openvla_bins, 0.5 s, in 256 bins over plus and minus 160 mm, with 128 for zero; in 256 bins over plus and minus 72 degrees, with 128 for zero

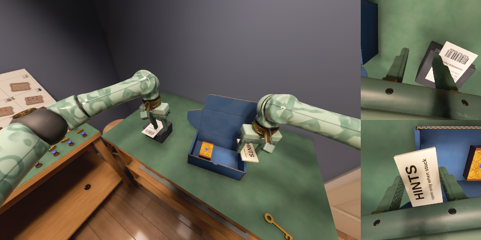R 268 121 476, 0 74 68, -99 -9 10, 58. L -90 33 546, 13 77 63, -93 -13 36, 40. Base. Camera 541, 0 -74 -68

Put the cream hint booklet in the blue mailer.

91 154 179 128 143 142 122 128 128 128 128 128 128 94 128 128 128
